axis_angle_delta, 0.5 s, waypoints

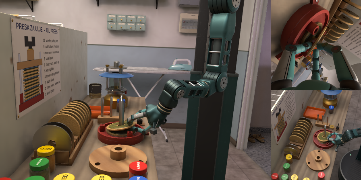R 269 -334 44, -14 -89 -44, -7 -44 90, 14, tips 0 -22 153, 10 6 150, -10 6 150. Base. Camera 1172 -85 374, -95 -25 -20, -26 96 4

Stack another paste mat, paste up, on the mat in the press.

position: 0.1 0.6 -0.7; rotation: 0.99 -0.13 0.01 7.3; gripper: 1.6; thumb: 0.0 0.0 0.0; index: 0.1 0.1 0.0; middle: -0.1 0.1 0.0
base: 0.0 0.0 0.0
